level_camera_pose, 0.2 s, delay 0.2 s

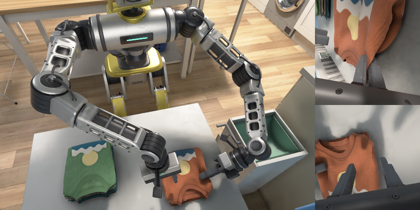R 35 666 204, 22 97 -11, -95 19 -25, 48. L 171 708 235, -76 62 -21, 61 79 13, 6. Base. Camera 1439, 1 79 62, 100 -1 0
R509666301522597489405519475048 L543677309424562479561579513006 B500500500

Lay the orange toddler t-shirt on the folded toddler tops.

R509667301518597487404514475048 L543677309424562479560579513005
